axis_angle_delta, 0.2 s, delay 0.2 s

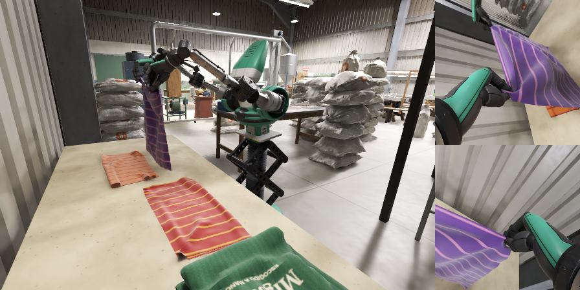R 716 -190 1274, 34 10 -93, 94 2 34, 0, tips 12 47 123, 22 49 125, 2 47 126, -12 47 122, -28 49 109. L 718 165 1225, 52 -6 -85, -13 98 -15, 0, tips 10 -48 122, 21 -50 125, 4 -54 127, -12 -47 122, -27 -49 110. Base. Camera 945 1134 1268, -47 -83 -29, -87 49 1

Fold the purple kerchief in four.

right position: 1.0 -0.1 0.0; rotation: 0.10 -0.92 -0.39 0.4; thumb: 0.8 3.3 -2.0; index: -0.3 -2.2 -1.1; middle: 0.3 -1.2 -0.7; ring: 0.0 0.1 0.0; little: 0.0 0.0 0.0
left position: 1.0 0.0 0.0; rotation: -0.05 -0.84 0.55 1.3; gripper: 0.0; thumb: 1.1 -3.3 -1.9; index: -0.3 2.1 -1.1; middle: 0.1 1.4 -0.7; ring: 0.0 0.0 0.0; little: 0.0 0.0 0.0
base: 0.0 0.0 0.0
